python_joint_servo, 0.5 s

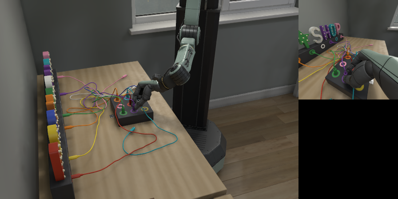R joints -2 21 67 -49 -96 150, 613 -179 81, 42 -44 -80, -73 -68 -1, 0, tips 20 43 148, 22 69 151, 8 54 76, -14 52 67. Torso joints 737. Base. Camera 1710 186 840, -82 -22 -53, -26 97 -1
arm.servo_j([-0.030, 0.360, 1.169, -0.860, -1.674, 2.621])
arm.gripper.move(0.000)
arm.move_thumb(0.020, 0.043, 0.148)
arm.move_index(0.022, 0.069, 0.151)
arm.move_middle(0.008, 0.054, 0.076)
arm.move_ring(-0.014, 0.052, 0.067)
torso.move(0.737)
base.move(0.000, 0.000, 0.000)

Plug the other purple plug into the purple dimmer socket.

arm.servo_j([-0.033, 0.367, 1.134, -0.855, -1.660, 2.639])
arm.move_thumb(0.022, 0.072, 0.136)
arm.move_index(0.027, 0.039, 0.137)
arm.move_middle(0.008, 0.054, 0.075)
arm.move_ring(-0.014, 0.051, 0.068)
